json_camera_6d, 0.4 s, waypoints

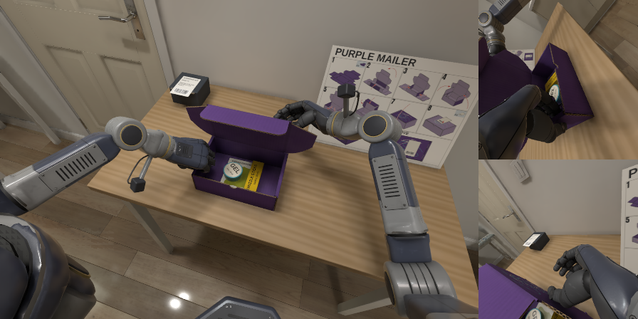R 109 -97 628, -86 29 42, 7 -75 66, 29, tips 15 26 124, 21 70 125, 4 69 125, -13 69 122, -28 72 110. L -112 24 672, 6 27 96, -99 -7 8, 6, tips 15 -35 125, 21 -54 124, 4 -57 125, -12 -60 122, -28 -55 109. Base. Head 12 52. Camera 1386, 0 -62 -79
{"right": {"position": [0.109, -0.097, 0.628], "rotation": [-0.501, -0.594, -0.630, 0.066, -0.752, 0.656], "gripper": 0.029, "thumb": [0.015, 0.026, 0.124], "index": [0.021, 0.070, 0.125], "middle": [0.004, 0.069, 0.125], "ring": [-0.013, 0.069, 0.122], "little": [-0.028, 0.072, 0.110]}, "left": {"position": [-0.112, 0.024, 0.672], "rotation": [-0.090, 0.959, -0.267, -0.994, -0.070, 0.083], "gripper": 0.006, "thumb": [0.015, -0.035, 0.125], "index": [0.021, -0.054, 0.124], "middle": [0.004, -0.057, 0.125], "ring": [-0.012, -0.060, 0.122], "little": [-0.028, -0.055, 0.109]}, "base": [0.000, 0.000, 0.000], "head": [0.210, 0.906]}

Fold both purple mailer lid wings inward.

{"right": {"position": [0.095, -0.103, 0.633], "rotation": [-0.502, -0.594, -0.629, 0.068, -0.752, 0.655], "gripper": 0.015, "thumb": [0.015, 0.033, 0.124], "index": [0.021, 0.063, 0.125], "middle": [0.004, 0.060, 0.125], "ring": [-0.013, 0.060, 0.122], "little": [-0.028, 0.063, 0.110]}, "left": {"position": [-0.112, 0.025, 0.674], "rotation": [-0.083, 0.958, -0.274, -0.995, -0.063, 0.081], "gripper": 0.000, "thumb": [0.020, -0.050, 0.120], "index": [0.021, -0.051, 0.123], "middle": [0.004, -0.054, 0.124], "ring": [-0.012, -0.058, 0.121], "little": [-0.026, -0.053, 0.108]}, "base": [0.000, 0.000, 0.000], "head": [0.209, 0.906]}
